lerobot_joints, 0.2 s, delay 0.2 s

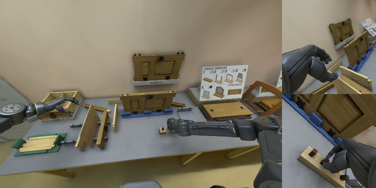R joints 65 59 -111 113 12 -50 93, 449 -240 71, 0 0 -100, 100 1 0, 3, tips 13 29 104, 13 52 105, 5 37 62, -8 34 55, -18 33 50. L joints 53 86 -68 100 152 -33 -52, 497 331 303, 15 -55 -82, -83 38 -40, 35, tips 13 -16 104, 17 -63 105, 3 -64 105, -10 -64 102, -23 -66 92. Torso joints 790. Base. Head -5 43. Camera 136 -7 716, 73 -7 -68, -9 -100 0
{"right_j1.pos": 65.3, "right_j2.pos": 59.3, "right_j3.pos": -111.3, "right_j4.pos": 112.8, "right_j5.pos": 12.2, "right_j6.pos": -50.3, "right_j7.pos": 92.8, "right_grip.pos": 4, "right_thumb_x.pos": 12.9, "right_thumb_y.pos": 28.6, "right_thumb_z.pos": 104.0, "right_index_x.pos": 13.4, "right_index_y.pos": 52.4, "right_index_z.pos": 105.0, "right_middle_x.pos": 5.4, "right_middle_y.pos": 37.0, "right_middle_z.pos": 62.1, "right_ring_x.pos": -8.4, "right_ring_y.pos": 33.6, "right_ring_z.pos": 55.4, "right_little_x.pos": -17.5, "right_little_y.pos": 32.8, "right_little_z.pos": 50.0, "left_j1.pos": 52.9, "left_j2.pos": 86.0, "left_j3.pos": -68.0, "left_j4.pos": 100.1, "left_j5.pos": 151.7, "left_j6.pos": -32.6, "left_j7.pos": -52.1, "left_grip.pos": 43, "left_thumb_x.pos": 12.9, "left_thumb_y.pos": -15.6, "left_thumb_z.pos": 104.5, "left_index_x.pos": 17.4, "left_index_y.pos": -62.9, "left_index_z.pos": 104.9, "left_middle_x.pos": 3.5, "left_middle_y.pos": -63.5, "left_middle_z.pos": 105.2, "left_ring_x.pos": -10.3, "left_ring_y.pos": -63.6, "left_ring_z.pos": 102.0, "left_little_x.pos": -23.4, "left_little_y.pos": -65.5, "left_little_z.pos": 91.6, "t1.pos": 790.4, "forward.pos": 0.0, "left.pos": 0.0, "turn_left.pos": 0.0, "pan.pos": -5.2, "tilt.pos": 43.0}

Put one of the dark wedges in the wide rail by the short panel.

{"right_j1.pos": 64.8, "right_j2.pos": 59.0, "right_j3.pos": -111.3, "right_j4.pos": 112.2, "right_j5.pos": 11.7, "right_j6.pos": -50.1, "right_j7.pos": 93.1, "right_grip.pos": 0, "right_thumb_x.pos": 13.6, "right_thumb_y.pos": 36.7, "right_thumb_z.pos": 102.4, "right_index_x.pos": 14.1, "right_index_y.pos": 43.6, "right_index_z.pos": 103.5, "right_middle_x.pos": 5.4, "right_middle_y.pos": 36.6, "right_middle_z.pos": 60.6, "right_ring_x.pos": -8.4, "right_ring_y.pos": 33.6, "right_ring_z.pos": 53.5, "right_little_x.pos": -18.1, "right_little_y.pos": 32.8, "right_little_z.pos": 48.3, "left_j1.pos": 52.9, "left_j2.pos": 86.0, "left_j3.pos": -68.0, "left_j4.pos": 100.1, "left_j5.pos": 151.7, "left_j6.pos": -32.6, "left_j7.pos": -52.1, "left_grip.pos": 44, "left_thumb_x.pos": 12.7, "left_thumb_y.pos": -15.1, "left_thumb_z.pos": 104.5, "left_index_x.pos": 17.3, "left_index_y.pos": -62.6, "left_index_z.pos": 104.9, "left_middle_x.pos": 3.6, "left_middle_y.pos": -64.1, "left_middle_z.pos": 105.1, "left_ring_x.pos": -10.3, "left_ring_y.pos": -63.0, "left_ring_z.pos": 102.0, "left_little_x.pos": -23.3, "left_little_y.pos": -64.9, "left_little_z.pos": 91.6, "t1.pos": 790.4, "forward.pos": 0.1, "left.pos": 0.0, "turn_left.pos": 0.0, "pan.pos": -5.2, "tilt.pos": 43.0}
